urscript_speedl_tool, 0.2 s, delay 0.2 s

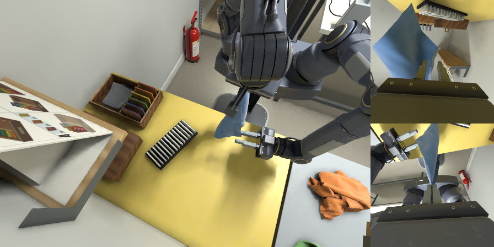R 161 409 296, 23 89 40, -87 0 50, 2. L 179 629 230, -96 -3 27, -27 0 -96, 27. Base. Camera 801, -4 91 42, 100 4 0

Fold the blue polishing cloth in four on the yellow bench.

speedl(in_tool([0.000, 0.000, 0.000, 0.00, 0.00, 0.00]), a=5) # right
rq_move(255) # right
speedl(in_tool([0.000, 0.000, 0.000, 0.00, 0.00, 0.00]), a=5) # left
rq_move(255) # left
set_base([0.000, 0.000, 0.00])
